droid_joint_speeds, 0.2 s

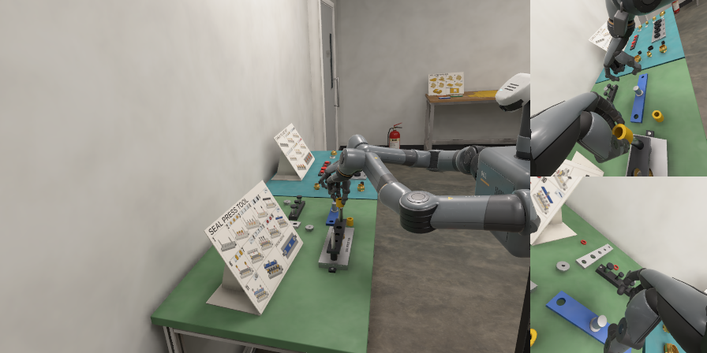R joints 11 72 -1 109 56 -74 33, 576 -452 132, 0 0 -100, 98 -18 0, 34, tips 17 12 111, 27 80 113, 6 44 75, -13 40 66. L joints 86 11 -64 76 69 -63 23, 557 -254 161, -1 0 -100, -50 86 0, 23, tips 17 -28 123, 25 -68 125, 6 -67 124, -14 -43 56. Torso joints 623. Base. Camera 604 1029 721, 18 -93 -33, -98 -15 -10

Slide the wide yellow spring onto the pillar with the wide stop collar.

[0.00, 0.00, 0.00, 0.00, 0.00, 0.00, 0.00, 0.64, 0.000, 0.000, 0.000, 0.000, 0.000, 0.000, 0.000, 0.000, 0.000, 0.000, 0.000, 0.000, -0.08, -0.02, -0.06, -0.01, -0.07, 0.07, 0.00, 0.92, 0.000, 0.000, 0.000, 0.000, 0.000, 0.000, 0.000, 0.000, 0.000, 0.000, 0.000, 0.000, 0.000, 0.000, 0.000, 0.00]
